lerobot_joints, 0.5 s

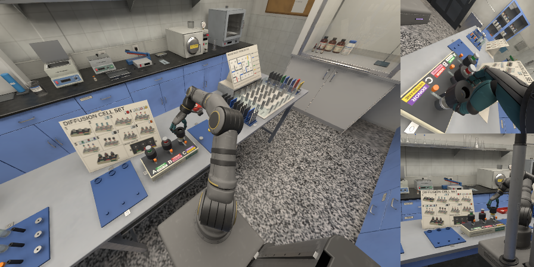R joints 52 43 37 73 11 80 -108, 489 -126 159, 0 0 -100, 10 99 0, 46, tips 13 10 105, 18 70 105, 3 69 105. Torso joints 575. Base. Camera 3 109 697, 54 -42 -73, -61 -79 0
{"j1.pos": 51.8, "j2.pos": 43.5, "j3.pos": 37.3, "j4.pos": 73.4, "j5.pos": 11.1, "j6.pos": 80.1, "j7.pos": -107.7, "grip.pos": 58, "thumb_x.pos": 12.6, "thumb_y.pos": 10.4, "thumb_z.pos": 104.6, "index_x.pos": 18.2, "index_y.pos": 70.0, "index_z.pos": 105.5, "middle_x.pos": 3.3, "middle_y.pos": 68.8, "middle_z.pos": 105.4, "t1.pos": 574.7, "forward.pos": 0.0, "left.pos": 0.0, "turn_left.pos": 0.0}

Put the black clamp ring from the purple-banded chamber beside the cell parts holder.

{"j1.pos": 62.1, "j2.pos": 29.9, "j3.pos": 35.3, "j4.pos": 84.5, "j5.pos": 22.1, "j6.pos": 69.3, "j7.pos": -94.0, "grip.pos": 39, "thumb_x.pos": 14.4, "thumb_y.pos": 30.6, "thumb_z.pos": 101.4, "index_x.pos": 17.5, "index_y.pos": 56.3, "index_z.pos": 103.6, "middle_x.pos": 3.7, "middle_y.pos": 62.7, "middle_z.pos": 104.4, "t1.pos": 574.6, "forward.pos": 0.0, "left.pos": -0.1, "turn_left.pos": 0.0}
